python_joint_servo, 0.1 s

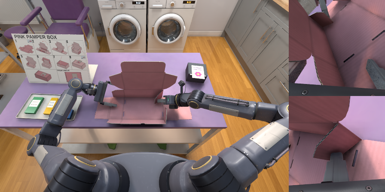R joints 56 65 60 119 -89 20 45, 467 -92 35, 38 66 -65, 33 -75 -57, 0. L joints 64 102 98 88 -61 80 -116, 491 155 53, 0 -91 -42, -68 31 -67, 108. Torso joints 489. Base. Head 0 55. Camera 42 -1 692, 57 0 -82, 0 -100 0
right.servo_j([0.977, 1.133, 1.048, 2.078, -1.555, 0.351, 0.790])
right.gripper.move(0.000)
left.servo_j([1.116, 1.787, 1.703, 1.533, -1.056, 1.390, -2.030])
left.gripper.move(0.108)
torso.move(0.489)
base.move(0.000, 0.000, 0.000)
head.move(-0.001, 0.960)

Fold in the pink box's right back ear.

right.servo_j([0.890, 1.155, 1.020, 2.030, -1.664, 0.334, 0.901])
left.servo_j([1.125, 1.805, 1.690, 1.542, -1.091, 1.371, -2.065])
left.gripper.move(0.110)
torso.move(0.488)
head.move(0.001, 0.958)
